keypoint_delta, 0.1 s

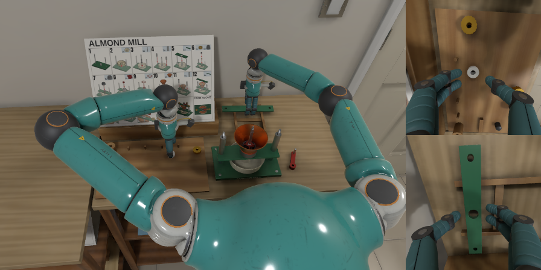R 203 862 868, 0 100 1, 4 1 -100, 46, tips 0 -32 146, 12 31 147, -12 30 147. L -94 827 630, 0 100 0, 8 0 -100, 43, tips 0 31 146, 12 -29 147, -12 -29 147. Base. Camera 890, 2 77 64, 100 -2 0

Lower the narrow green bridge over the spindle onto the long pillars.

R500503500501500505501500496t500499500i500501500m500500500 L500500500500500495500500504t500500500i500500500m500500500 B500500500
